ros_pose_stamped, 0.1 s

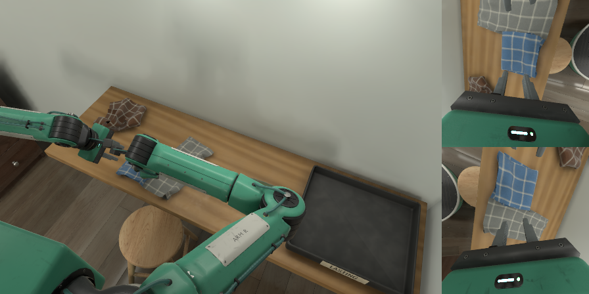R 530 -28 108, 37 17 -91, 86 29 41, 34. L 534 116 108, 39 -24 -89, -89 15 -43, 33. Base. Camera 85 -393 927, 57 18 -80, 31 -95 0
right_pose: {position: {x: 0.5303, y: -0.0276, z: 0.1079}, orientation: {x: 0.566, y: 0.797, z: 0.183, w: 0.104}}
right_gripper: {position: 0.0337}
left_pose: {position: {x: 0.5343, y: 0.1160, z: 0.1084}, orientation: {x: -0.613, y: 0.754, z: -0.222, w: 0.077}}
left_gripper: {position: 0.0331}
base: {forward: 0.0000, left: 0.0000, turn_left: 0.000}

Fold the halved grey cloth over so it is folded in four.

right_pose: {position: {x: 0.5453, y: -0.0420, z: 0.1147}, orientation: {x: 0.574, y: 0.797, z: 0.166, w: 0.089}}
left_pose: {position: {x: 0.5490, y: 0.1043, z: 0.1154}, orientation: {x: -0.613, y: 0.760, z: -0.206, w: 0.065}}
